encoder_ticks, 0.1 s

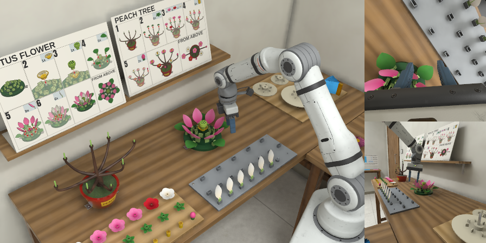R joints 22 38 93 -5 58 119, 557 -224 111, -18 -1 -98, -65 75 11, 47. Torso joints 453. Camera 59 990 1188, 40 -67 -63, -86 -52 1
2303,2481,3106,1986,2711,3405,47,453

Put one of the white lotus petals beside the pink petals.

2321,2430,3200,1993,2653,3086,47,453
